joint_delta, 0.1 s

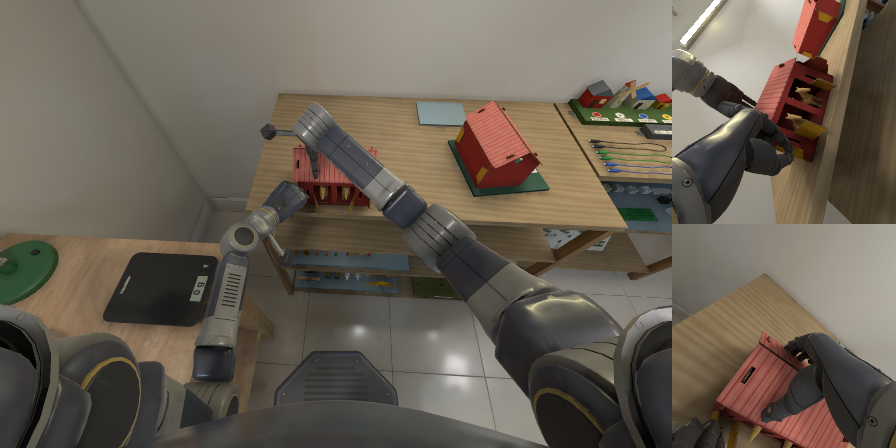R joints -12 57 -42 53 6 -72 48, 649 53 976, 5 0 -100, 100 -2 5, 96, tips 16 -9 124, 21 103 125, 3 104 125, -13 100 122, -28 96 106. L joints 10 1 -11 91 56 -33 -90, 555 105 911, 70 -3 -72, -47 73 -49, 0, tips 15 -39 124, 20 -48 122, 5 -36 72, -10 -40 66, -22 -39 60. Torso joints 662. Base. Head 0 58. Camera 100 1 1509, 53 0 -85, 0 -100 0

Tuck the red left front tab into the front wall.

R501493499494505505495487t497507501i501491502m500496501r500499500l500501500 L497518496495478464486500t501495499i500499501m500500500r500500500l501500500 B500500500 E500500
